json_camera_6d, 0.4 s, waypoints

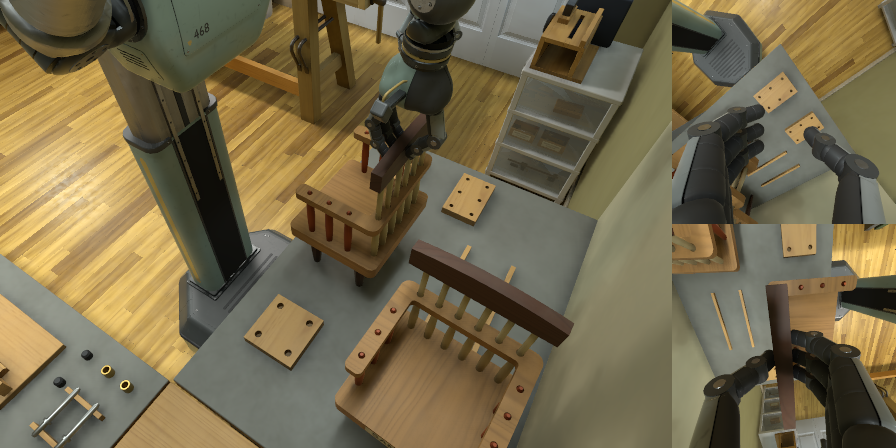R 98 -117 662, -6 58 82, -83 -49 28, 12, tips 0 -16 144, 23 13 146, 0 13 146, -23 13 146. L 187 -346 925, 0 61 79, 97 -20 16, 44, tips 0 32 145, 23 -30 147, 0 -30 147, -23 -30 146. Base. Camera 823, 0 -61 -79
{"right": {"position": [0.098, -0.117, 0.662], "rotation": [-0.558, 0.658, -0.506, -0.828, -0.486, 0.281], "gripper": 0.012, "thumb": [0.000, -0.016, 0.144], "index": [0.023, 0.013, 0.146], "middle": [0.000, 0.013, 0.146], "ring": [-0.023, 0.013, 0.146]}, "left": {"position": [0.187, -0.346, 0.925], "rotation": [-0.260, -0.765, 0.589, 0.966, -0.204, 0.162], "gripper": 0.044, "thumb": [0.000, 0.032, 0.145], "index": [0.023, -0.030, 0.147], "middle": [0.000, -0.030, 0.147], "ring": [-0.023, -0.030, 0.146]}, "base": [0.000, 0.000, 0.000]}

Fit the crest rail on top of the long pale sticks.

{"right": {"position": [0.097, -0.111, 0.671], "rotation": [-0.567, 0.652, -0.503, -0.822, -0.488, 0.295], "gripper": 0.000, "thumb": [0.000, 0.014, 0.128], "index": [0.023, -0.004, 0.139], "middle": [0.000, -0.004, 0.138], "ring": [-0.023, -0.004, 0.138]}, "left": {"position": [0.186, -0.346, 0.925], "rotation": [-0.262, -0.765, 0.588, 0.965, -0.208, 0.160], "gripper": 0.045, "thumb": [0.000, 0.032, 0.145], "index": [0.023, -0.030, 0.147], "middle": [0.000, -0.031, 0.147], "ring": [-0.023, -0.031, 0.147]}, "base": [0.000, 0.000, 0.000]}
